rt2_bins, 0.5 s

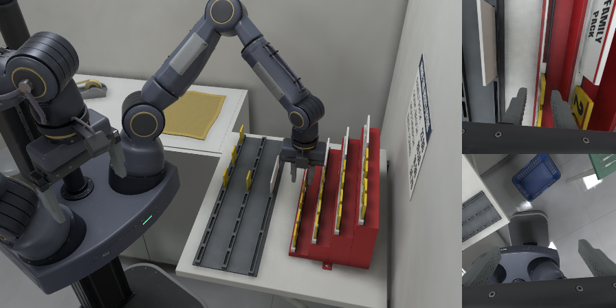R 377 -147 476, 0 0 -100, 0 -100 0, 110. L 435 408 95, 0 0 -100, 90 43 0, 34. Base. Camera 886 -371 978, -50 56 -66, 77 63 -6

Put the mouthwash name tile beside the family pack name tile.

0 128 128 128 128 128 128 0 62 137 141 128 128 128 177 128 128 128
